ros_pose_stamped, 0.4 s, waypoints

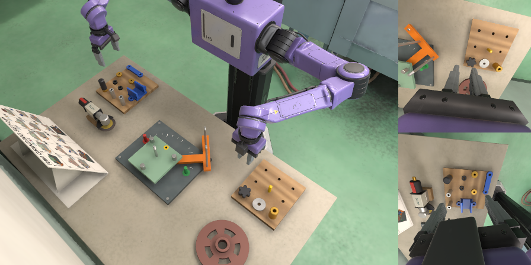R 432 -360 1022, 0 0 -100, -97 -26 0, 94. L 454 381 1021, 1 -1 -100, 0 100 -1, 27. Base. Camera 939 661 1965, -40 -40 -82, -67 74 -4
right_pose: {position: {x: 0.4317, y: -0.3598, z: 1.0216}, orientation: {x: -0.793, y: 0.609, z: 0.000, w: 0.001}}
right_gripper: {position: 0.0940}
left_pose: {position: {x: 0.4541, y: 0.3806, z: 1.0213}, orientation: {x: -0.002, y: 1.000, z: -0.005, w: 0.005}}
left_gripper: {position: 0.0267}
base: {forward: 0.0000, left: 0.0000, turn_left: 0.000}

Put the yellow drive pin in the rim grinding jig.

right_pose: {position: {x: 0.4318, y: -0.3600, z: 1.0214}, orientation: {x: -0.793, y: 0.609, z: 0.000, w: 0.001}}
left_pose: {position: {x: 0.4214, y: 0.4805, z: 0.9244}, orientation: {x: -0.002, y: 1.000, z: 0.000, w: 0.000}}
base: {forward: 0.0001, left: -0.0001, turn_left: 0.000}
